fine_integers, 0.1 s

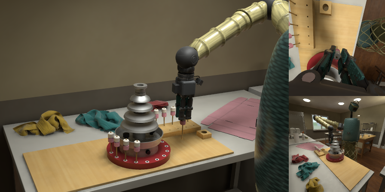R 553 -216 170, 0 -1 -100, -76 65 0, 19. Base. Camera -53 1019 715, 51 -79 -33, -84 -55 3
55278,-21610,17002,13177,-28454,112,1851,0,0,0

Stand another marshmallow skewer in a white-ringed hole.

54721,-16202,17076,12444,-28827,-18,1480,0,0,1
